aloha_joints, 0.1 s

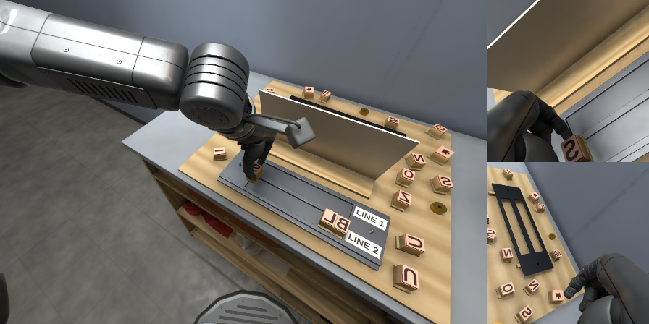R joints 87 78 -26 110 92 -106 20, 391 -400 1107, 1 0 -100, 98 18 0, 25, tips 15 19 125, 15 74 125, 6 43 74, -10 40 66, -22 39 60. L joints 128 28 -104 122 87 -66 69, 402 19 942, -15 7 -99, -88 44 17, 14, tips 15 -26 124, 15 -67 125, 6 -45 62, -10 -43 56, -22 -42 50. Torso joints 193. Base. Head 7 42. Camera 148 8 1271, 63 9 -77, 12 -99 -2
[2.239, 0.497, -1.817, 2.123, 1.517, -1.145, 1.207, 0.15, 0.015, -0.026, 0.124, 0.015, -0.067, 0.125, 0.006, -0.045, 0.062, -0.010, -0.043, 0.056, -0.022, -0.042, 0.050, 1.521, 1.357, -0.456, 1.920, 1.613, -1.842, 0.342, 0.26, 0.015, 0.019, 0.125, 0.015, 0.074, 0.125, 0.006, 0.043, 0.074, -0.010, 0.040, 0.066, -0.022, 0.039, 0.060, 0.193, 0.000, 0.000, 0.000, 0.120, 0.739]

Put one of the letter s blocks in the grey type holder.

[2.225, 0.496, -1.826, 2.126, 1.496, -1.137, 1.216, 0.00, 0.016, -0.037, 0.122, 0.017, -0.057, 0.123, 0.006, -0.045, 0.062, -0.010, -0.044, 0.055, -0.022, -0.042, 0.050, 1.521, 1.356, -0.457, 1.920, 1.613, -1.843, 0.343, 0.26, 0.015, 0.019, 0.125, 0.015, 0.074, 0.125, 0.006, 0.043, 0.074, -0.010, 0.041, 0.065, -0.021, 0.039, 0.059, 0.193, 0.000, 0.000, 0.000, 0.120, 0.739]
